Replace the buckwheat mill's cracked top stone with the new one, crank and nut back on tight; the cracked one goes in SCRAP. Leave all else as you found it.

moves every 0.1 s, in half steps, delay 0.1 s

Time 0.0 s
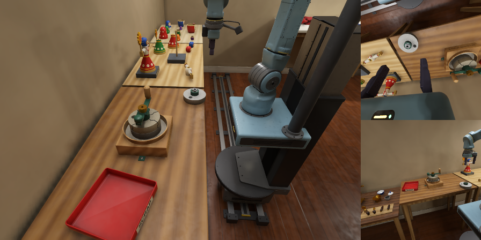C540 R534571439501600500491500400072e611503455

hold
R490502492500502500500
R473506483500506502500
R448512466500526502500
R426518449500554502500
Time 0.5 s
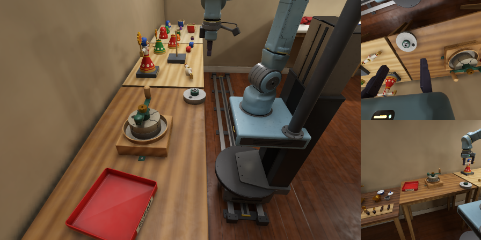C540 R528572435500600500483500402072e605502453

R415522444500576500500
R422520450500586500500
R428516453498590500476
R428516453498590502500
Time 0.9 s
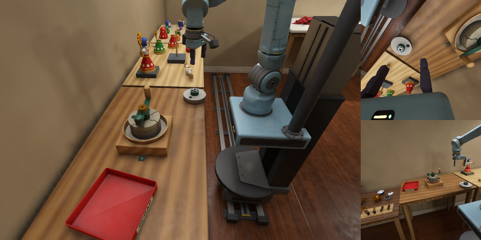C540 R511576424500600500429501429071e586503446

R428518453498592502500
R428518451498594502500
R426518451498596500500
R424518449500598500500
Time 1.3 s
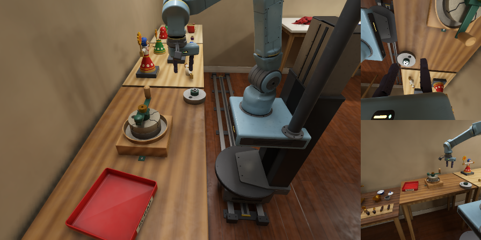C540 R495580413500600500400500492048e569507439

R422518450500600502500
R419518448498602502500
R415520446498602502500
R417524446500584502500
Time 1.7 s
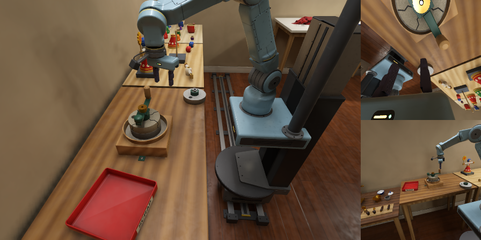C540 R477584402500600500423500564048e552517428

R424528449500558502500
R442526465498532500500
R469522481
R490512494500502502500
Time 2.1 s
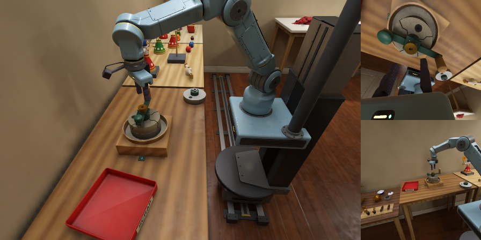C540 R464590394501600500444501583048e540527420

R498506498
hold
hold
R500500500
hold
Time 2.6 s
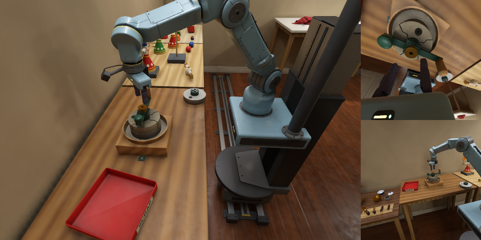C540 R464591394500600500444500583048e540527420

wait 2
R502504496
R502508492
R502516494
R500526498
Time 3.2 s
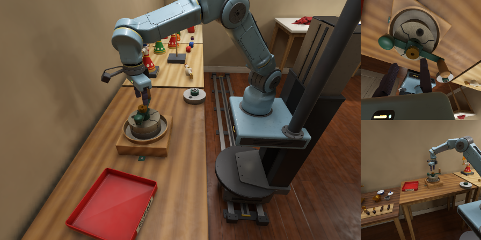C540 R464593392500600500444500583048e540527419

R500540500
R500550498
R502540498
R504522496
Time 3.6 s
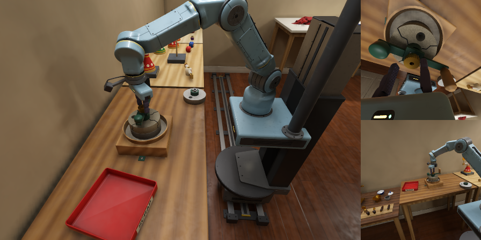C540 R464602392500600501444500583048e539529418

hold
R500502498
R500502498500500500460
R500500500500500500460
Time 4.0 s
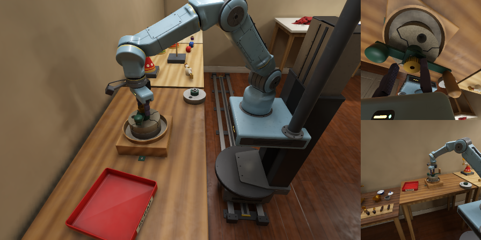C540 R465603392500600500444500583046e539529417

R500500500500500500460
R500500500500500500464
hold
hold
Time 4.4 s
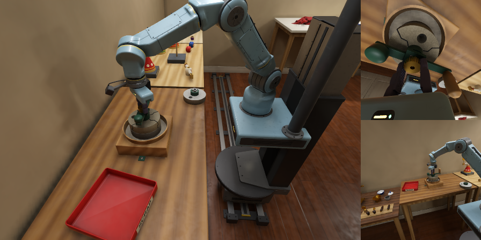C540 R465603392500600500444500583031e539529417

hold
R500500500
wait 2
R496500496500454500500
R492500490500410500500
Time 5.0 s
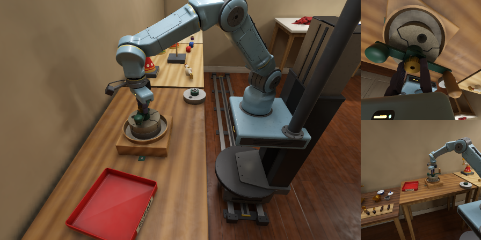C540 R464603391500600500434500575031e538529418

R491500486500390500500
R493500484502386500500
R497500484502384500500
R501500482502386500500
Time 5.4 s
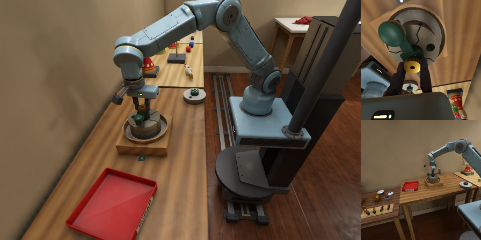C540 R463603389500600500400500501030e535531422

R505500484502388500500
R507500484500388500500
R511500485502386500500
R513500487502386500500
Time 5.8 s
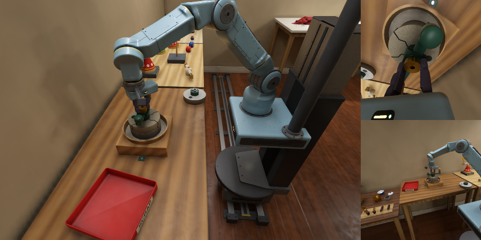C540 R464603386499600500434500425030e533531425

R516500491502388498500
R518500495502388498500
R518500497502386498500
R518500501502390498500e493498530
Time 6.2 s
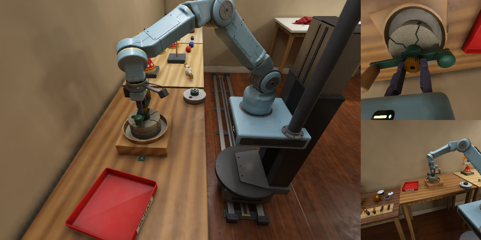C540 R467603385500600499512499401030e532531430

R518500505502390500500
R516500509502394500500
R515500511502392500500
R511500514504394500500
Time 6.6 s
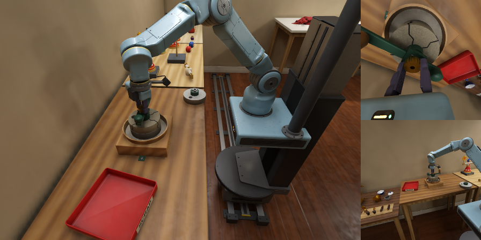C540 R470603386500600499581499442030e531530437

R509500514504398500500
R505500516502396500500
R503500516502396502500
R499500516502398502500e489508529
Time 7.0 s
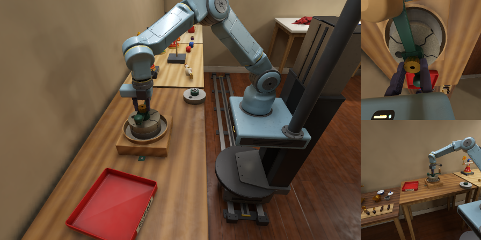C540 R471603389500600499599500516030e529531442

R497500514502400502500e485512529
R493500514502402500500
R491500512502402500500
R488500511502400500500e481518523
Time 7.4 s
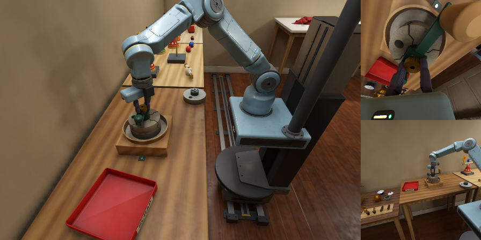C540 R469603391500600500562500579030e526533447

R490500506502422500500e483518519
R494500504500464500500
hold
hold
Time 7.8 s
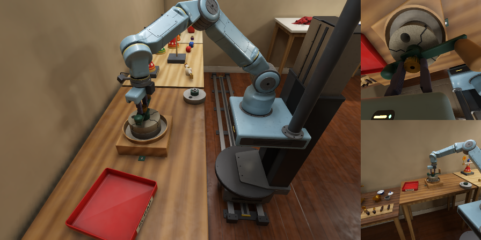C540 R468603392500600500530500595030e524536450

R506502502500542500510e525476473
R514500501500584500509e538462460
R516500497500602500500
R512498491500604500500
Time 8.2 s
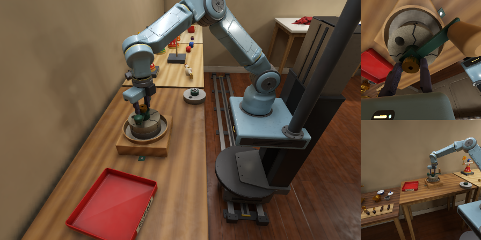C540 R470603392500600500572500570040e529530444

R509500486500604500500
R505500482498602502500
R501500482498602500500
R499500482500604500500
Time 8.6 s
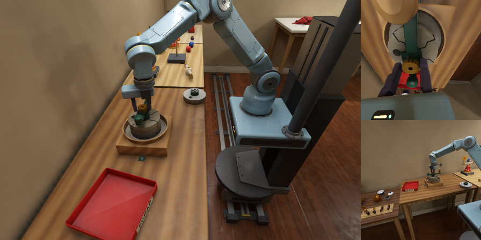C540 R472603388500600499600500498040e532528438

R497500484500606500500
R493500484500608500500
R489500486500608500500
R485500487500608500500
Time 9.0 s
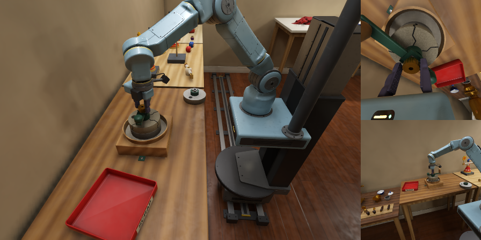C540 R470603385500600500568500427040e534529431

R484500491498612500500
R482500495498612500500
R482500499500614500500
R482500501500612500500
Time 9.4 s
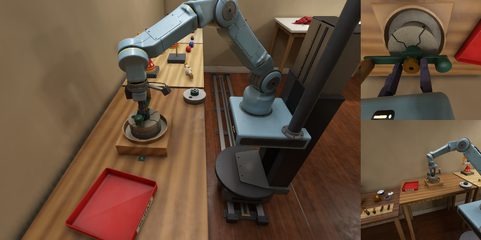C540 R466603384500600500490500401040e534531424

R484500505500612500500
R484500511500614500500
R487500515498612502500e501502486
R489500517498614502500e504500490
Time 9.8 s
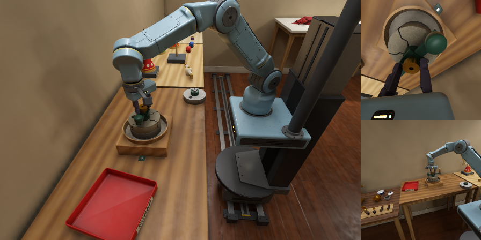C540 R463603386500600500419500442040e535532420

R493500518498614500500
R497500516500612500500
R501500518500610500500
R505500518498612500500
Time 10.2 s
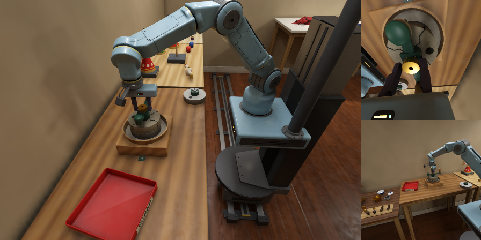C540 R462603389500600500403500524040e537532416

R511500516498612500500
R514500509500602500486
R508500500500528500500
R496500492500440500500
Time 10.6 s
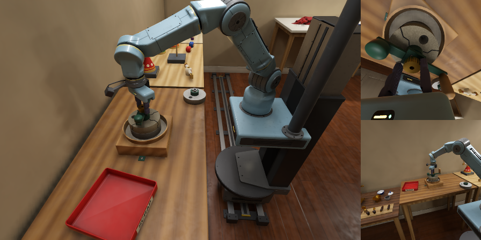C540 R464603391500600500432500574031e540530413

R491500488500396500500
R493500484502386500500
R497500484502384500494
R501500484500386500500
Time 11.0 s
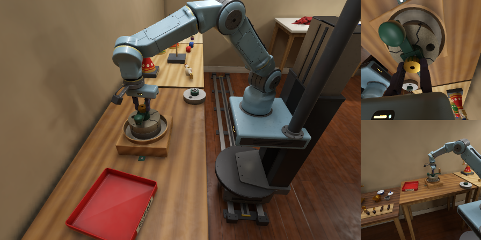C540 R463603389500600500400500502031e537531417

R505500484500386500500
R507500484500388500500
R511500485500386500500
R514500489502386500500
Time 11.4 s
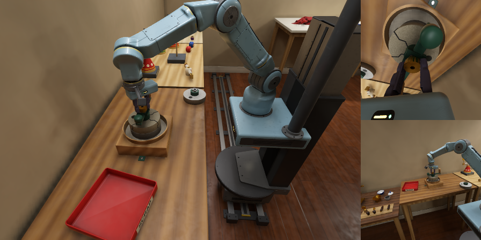C540 R464603386499600500433500425031e535531421

R516500491502386498500
R518500495502386498500e493496530
R518500499500386500500
R518500503500386500500
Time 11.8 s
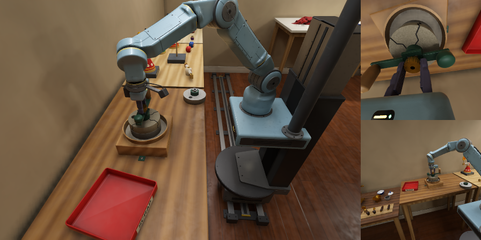C540 R467602385500600500512500401031e534530427

R516500505502388500500
R514500507502390500500
R513500511502390500500
R511500514502392500500
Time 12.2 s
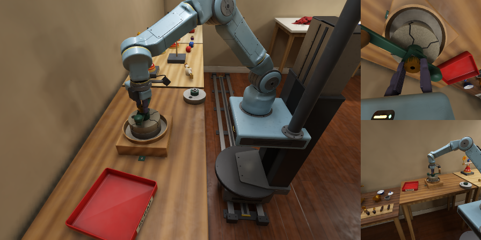C540 R470602386500600499582500443031e533529433

R507500514502394500500
R505500514502396500500
R501500514502396500500
R499500514502396500500
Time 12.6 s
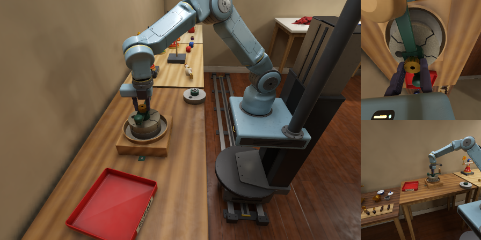C540 R471602389500600500598500519031e531529439

R497500514502396500500
R495500512502398500500
R490500510500400500500e481514527
R490500508500404500500e481516525
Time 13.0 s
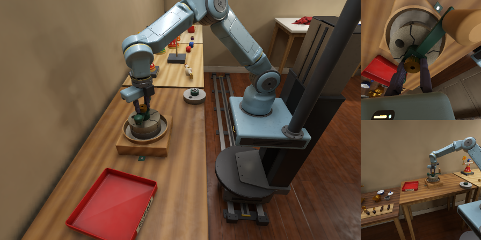C540 R469602392500600500557500582031e528531445

R492500504502436500500
R498500502500474500500
hold
hold
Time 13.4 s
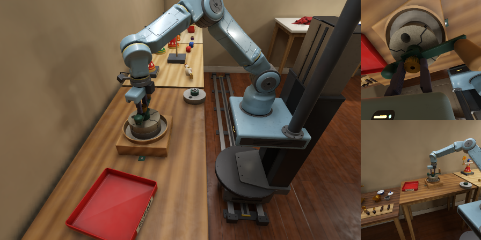C540 R468602392500600500530500595031e527533446

R508500502500542500510
R514500499500584500508
R516500495500600500500
R512500489498602500500
